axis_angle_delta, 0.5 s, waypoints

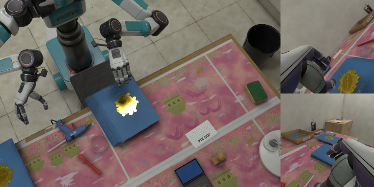R 558 -316 190, 63 4 -78, 27 -95 17, 78, tips 14 1 122, 21 94 122, 4 94 123, -13 94 119, -28 94 102. L 573 52 152, 55 -8 -83, -79 29 -54, 37, tips 15 -24 122, 21 -80 123, 4 -72 123, -13 -73 120, -28 -74 108. Camera 1123 -155 1365, -34 19 -92, 49 87 0

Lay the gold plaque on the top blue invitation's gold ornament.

right position: 0.0 0.0 -0.1; gripper: 7.8; thumb: 0.0 0.0 0.0; index: 0.0 0.0 0.0; middle: 0.0 0.0 0.0; ring: 0.0 0.0 0.0; little: 0.0 0.0 0.0
left position: -1.0 -0.4 4.8; rotation: -0.15 -0.99 0.00 10.4; gripper: 6.4; thumb: 0.0 1.5 0.0; index: 0.0 -1.4 -0.1; middle: 0.0 -1.4 0.0; ring: 0.0 -1.3 0.0; little: 0.0 -1.1 -0.2
